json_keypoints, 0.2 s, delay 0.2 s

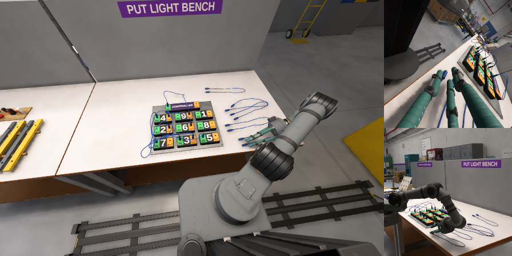R 346 -223 28, -14 89 -43, -5 42 90, 29. Base. Head -8 55. Camera 11 160 714, 57 -8 -82, -14 -99 0
{"arm": {"points": [363.3, -330.0, 79.2, 347.8, -233.2, 5.8, 345.1, -212.4, 50.1]}, "base": [0.0, 0.0, 0.000], "head": [-0.140, 0.960]}

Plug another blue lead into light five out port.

{"arm": {"points": [360.9, -320.3, 69.2, 345.3, -223.8, -4.6, 342.6, -202.9, 39.6]}, "base": [0.0, 0.1, 0.000], "head": [-0.142, 0.960]}
